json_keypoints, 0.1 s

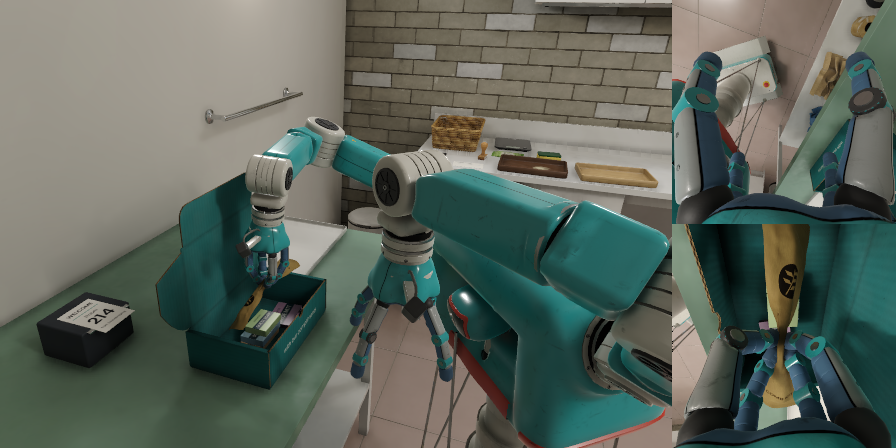R 480 -187 132, 7 -5 -100, 18 -98 6, 6, tips 0 -13 121, 6 0 123, 0 6 128, -12 0 123. L 351 170 225, 1 0 -100, 87 50 1, 126, tips 0 73 123, 73 0 123, 0 -73 123, -73 0 123. Base. Camera 557 637 605, -23 -89 -40, -97 25 2
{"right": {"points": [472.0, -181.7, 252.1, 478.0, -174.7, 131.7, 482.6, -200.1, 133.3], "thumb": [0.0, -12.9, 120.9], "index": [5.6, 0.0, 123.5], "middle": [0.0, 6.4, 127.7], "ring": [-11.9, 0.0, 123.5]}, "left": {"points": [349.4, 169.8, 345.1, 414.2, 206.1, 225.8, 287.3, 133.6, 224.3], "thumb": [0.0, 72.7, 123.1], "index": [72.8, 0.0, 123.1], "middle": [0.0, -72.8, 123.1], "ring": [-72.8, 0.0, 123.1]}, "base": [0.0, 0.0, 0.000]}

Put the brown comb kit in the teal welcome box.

{"right": {"points": [449.3, -166.3, 214.0, 470.8, -173.0, 95.7, 474.2, -192.8, 99.1], "thumb": [0.0, -8.5, 118.9], "index": [-9.3, 0.0, 115.0], "middle": [0.0, -15.7, 115.5], "ring": [3.9, 0.0, 115.6]}, "left": {"points": [349.3, 170.0, 345.1, 414.1, 206.3, 225.9, 287.3, 133.8, 224.3]}, "base": [-0.2, 0.0, 0.001]}
